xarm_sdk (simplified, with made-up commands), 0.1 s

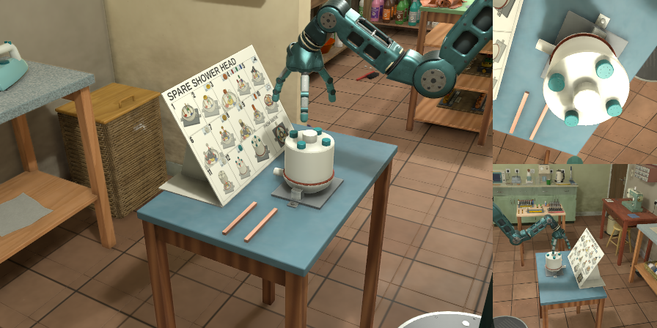R 470 -263 231, 0 0 -100, -71 70 0, 148, tips 0 -84 153, 73 42 152, -73 42 152. Base. Camera 817 985 766, -13 -87 -48, -99 17 -2
arm.set_servo_cartesian([469.8, -263.5, 231.0, 179.9, -0.1, -134.5])
arm.set_gripper_position(850)
arm.move_thumb(0.0, -84.3, 152.6)
arm.move_index(72.9, 42.1, 152.2)
arm.move_middle(-72.9, 42.1, 152.2)
base.move(0.0, 0.0, 0.0)

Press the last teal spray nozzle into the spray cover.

finish()
